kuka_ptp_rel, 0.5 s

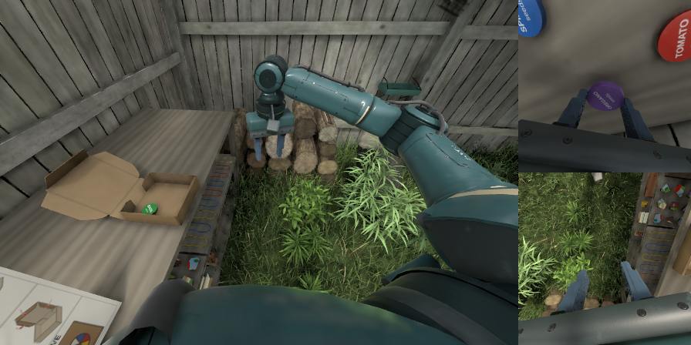R joints 79 44 -68 97 84 -106 59, 481 -224 1082, 0 -1 -100, 16 99 -1, 50. L joints 43 81 -77 48 122 -44 -31, 364 726 867, 34 7 -94, -27 96 -3, 52. Torso joints 474. Base. Camera 105 -33 1407, 67 -29 -69, -39 -92 0

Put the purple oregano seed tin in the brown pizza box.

R: PTP_REL {A1 -0.07, A2 0.07, A3 0.00, A4 0.09, A5 -0.02, A6 0.07, A7 0.01}
L: PTP_REL {A1 12.13, A2 -8.60, A3 -3.02, A4 0.56, A5 -8.32, A6 -9.53, A7 6.45}
L: GRIP(42.1)
